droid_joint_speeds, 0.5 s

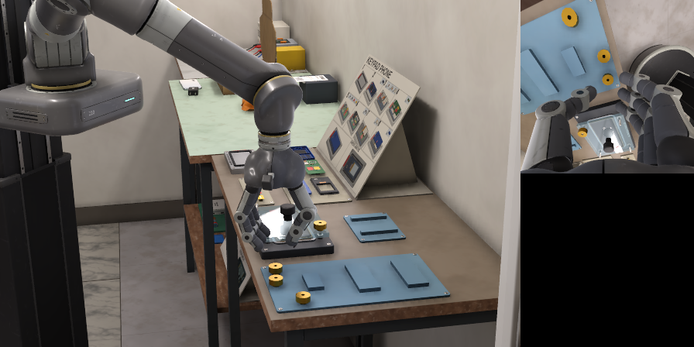R joints 46 64 58 104 130 -65 43, 595 -27 885, -1 0 -100, -95 -31 0, 37, tips 0 -31 175, 30 28 178, 0 29 178, -30 28 178. Torso joints 836. Camera 1349 -1352 1523, -48 81 -32, 86 50 -2

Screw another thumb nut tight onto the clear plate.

[-0.01, 0.08, -0.05, -0.01, -0.11, 0.04, -0.06, 0.76, 0.000, 0.000, 0.000, 0.000, 0.000, 0.000, 0.000, 0.000, 0.000, 0.000, 0.000, 0.000, -0.002]
